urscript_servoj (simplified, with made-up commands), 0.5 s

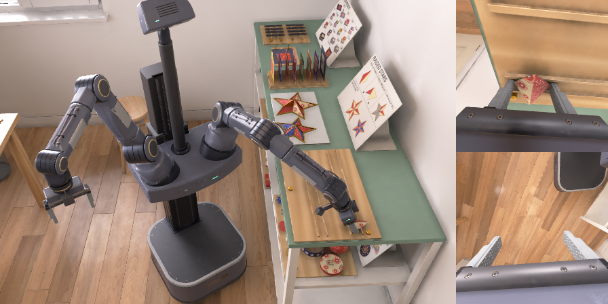R joints 41 -2 -1 86 -15 82 -42, 284 -516 292, 0 0 -100, 0 100 0, 110. L joints -12 71 -55 57 14 43 47, 672 391 27, 22 40 -89, -87 49 0, 64. Torso joints 536. Base. Camera 1306 -501 1355, -64 36 -68, 51 86 -3
right: servoj([0.7173, -0.0368, -0.0146, 1.5054, -0.2604, 1.4386, -0.7280])
right: rq_move(0)
left: servoj([-0.2151, 1.2357, -0.9682, 1.0017, 0.2426, 0.7489, 0.8163])
left: rq_move(107)
set_torso([0.536])
set_base([0.000, 0.000, 0.0000])

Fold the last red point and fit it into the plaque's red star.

right: servoj([0.7169, -0.0373, -0.0141, 1.5032, -0.2605, 1.4413, -0.7278])
left: servoj([-0.3191, 1.0928, -1.1118, 1.1447, 0.2735, 0.9362, 0.9939])
left: rq_move(153)
set_torso([0.535])
set_base([0.000, 0.000, -0.0003])
